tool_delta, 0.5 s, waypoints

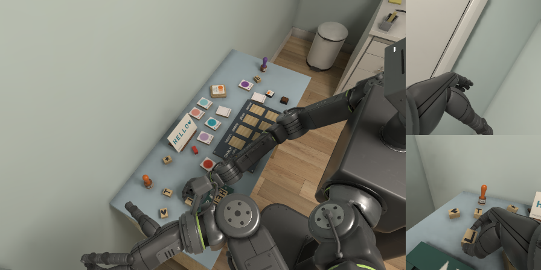R -76 950 329, -29 81 -51, -87 0 49, 16, tips 13 19 104, 14 58 105, 5 36 58, -8 33 51, -17 33 47. L -159 434 101, -89 23 38, 43 20 88, 81, tips 13 10 103, 18 -89 104, 3 -89 105, -11 -90 102, -24 -88 86. Base. Camera 1828, -3 84 54, 100 3 0

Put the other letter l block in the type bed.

R520433457487500493485t502519495i502483495m500500497r500500498l500500498 L500500500500500500500 B500500500
